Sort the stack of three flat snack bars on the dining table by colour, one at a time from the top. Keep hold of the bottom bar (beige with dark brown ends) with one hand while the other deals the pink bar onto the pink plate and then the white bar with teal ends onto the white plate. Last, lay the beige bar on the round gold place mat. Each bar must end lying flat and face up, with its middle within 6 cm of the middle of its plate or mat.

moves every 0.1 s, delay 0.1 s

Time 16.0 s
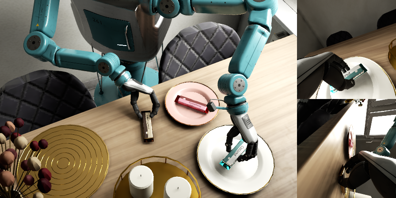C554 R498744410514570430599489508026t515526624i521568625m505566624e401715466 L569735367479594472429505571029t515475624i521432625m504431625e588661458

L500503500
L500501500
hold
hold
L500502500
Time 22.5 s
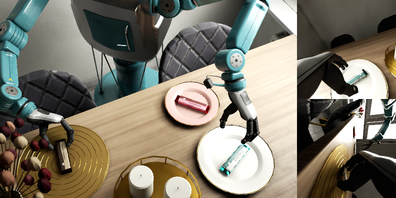C554 R426743380526570434596489526044t515518624i521576625m504577625e375708472 L566719377480594472429506570065t515493624i521414625m504413625e585645469

R499483502m500509500
R499475506
R499467514
R498462522
R497466527
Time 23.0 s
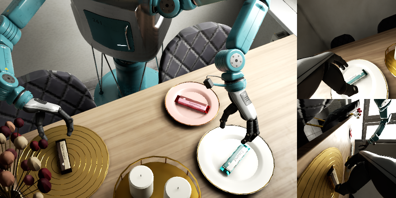C554 R426731384525570434596490526064t515507624i521586625m504586625e369703473 L566719377480594472429506570065t515493624i521414625m504413625e585645469

R497473528
R498482523
R498489516
R499495509
hold
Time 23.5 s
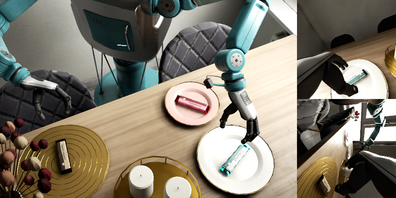C554 R424720396525570433596490526064t515507624i521586625m504587625e358699481 L566719377480594472429506570065t515493624i521414625m504413625e585645469

hold
hold
hold
R500500500
hold
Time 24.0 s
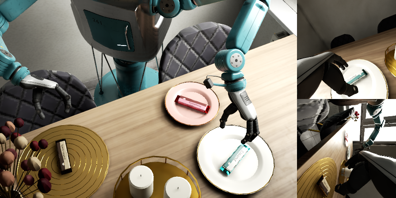C554 R425719396526570434596489526064t515507624i521586625m504587625e358699481 L566719377480594472429506570065t515493624i521414625m504413625e585645469

hold
hold
hold
hold
hold
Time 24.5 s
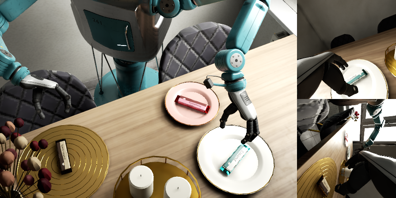C554 R425719396526570434596489526064t515507624i521586625m504587625e358699481 L566719377480594472429506570065t515493624i521414625m504413625e585645469

done
